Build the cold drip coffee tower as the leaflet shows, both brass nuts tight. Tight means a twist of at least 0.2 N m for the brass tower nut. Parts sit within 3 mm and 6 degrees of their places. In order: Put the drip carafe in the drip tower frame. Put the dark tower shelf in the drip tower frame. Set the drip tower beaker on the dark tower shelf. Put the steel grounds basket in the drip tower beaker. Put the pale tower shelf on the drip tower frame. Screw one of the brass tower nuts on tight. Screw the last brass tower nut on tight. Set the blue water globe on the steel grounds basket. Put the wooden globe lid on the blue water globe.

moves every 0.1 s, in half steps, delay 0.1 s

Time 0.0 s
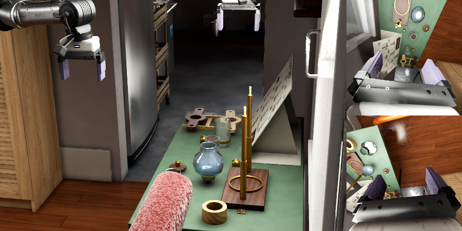C521 R434619631500600500402500519094e371580682 L544595665500600500402500519094e602558722

hold
B500495495
B500483482
B500467465
B500453450
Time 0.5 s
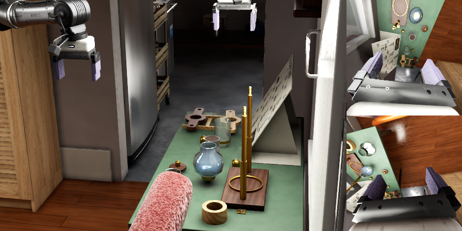C521 R427619632500600500402500522094e367580684 L538595663500600500402500522094e599558720

B502444441
B504443439
B506449444
B507460456
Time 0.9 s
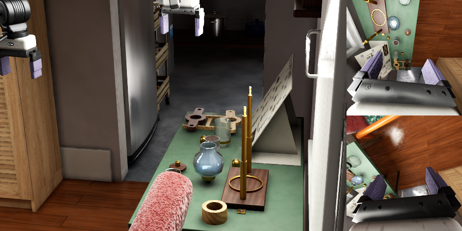C521 R383619643500600500407500538094e335580703 L498595655500600500407500537094e570558702

B505476473
hold
hold
hold
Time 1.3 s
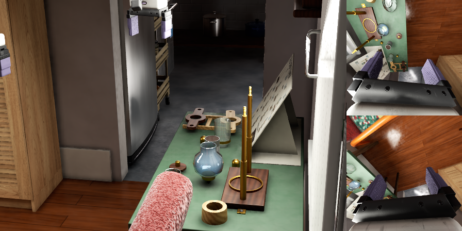C521 R365619648500600500410500544094e318580715 L481596653500600500410500544094e552558692

hold
hold
hold
hold
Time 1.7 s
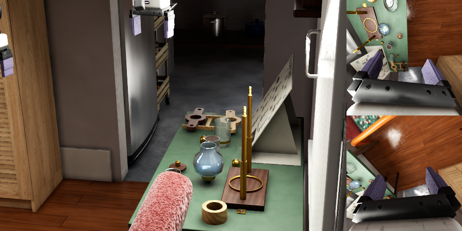C521 R367619648500600500410500544094e319580714 L482595653500600500410500543094e553558693

L501508496500496500476
L503520489497492500500
L507540479493482499500
L510556468492474497500
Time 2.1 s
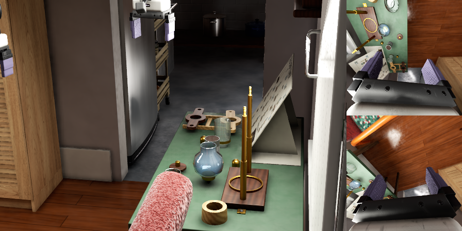C521 R367619648500600500410500544094e319580714 L482598651500600499408501540090e553559693

L513570462490468499500
L514574458487464499500
L512578458487462499500
L512578455487462499500
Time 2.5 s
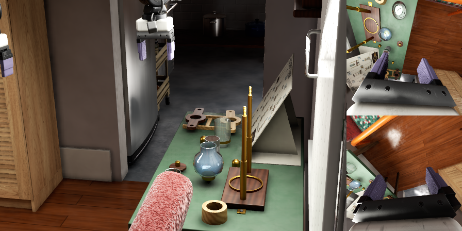C521 R367619648500600500410500544094e319580714 L485612643503600492402504517070e552561692

L513578456489462497500
L514578458489462497500
L514576458486464497500
L514576458486464497500
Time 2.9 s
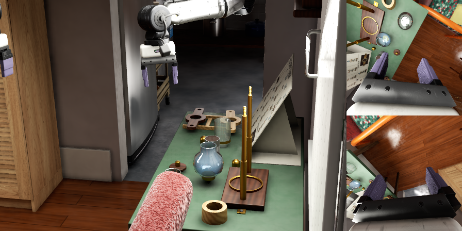C521 R367619648500600500410500544094e319580714 L488628634508599486401506490070e548574693

L514576458486462497500
L514576458489462497500
L514576458489464497500
L513574459489464497500
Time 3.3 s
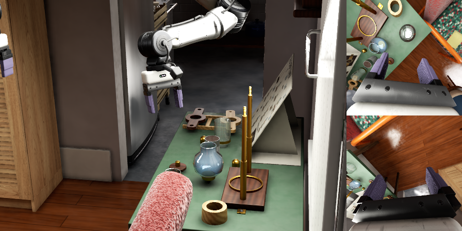C521 R367619648500600500410500544094e319580714 L491644626514597480407506464070e541588694

L514574460487464499500
L513574462487464499500
L514574463489464497500
L511572466489466497500
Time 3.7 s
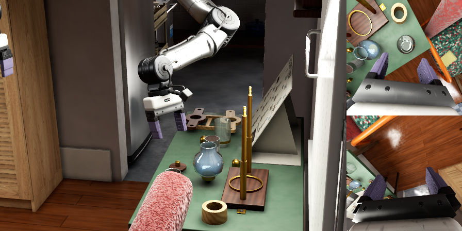C521 R367619648500600500410500544094e319580714 L494660618521595477419504442070e532600694

L510566473489470497500
L507558482490474499500
L503546492493482499500
L501532496
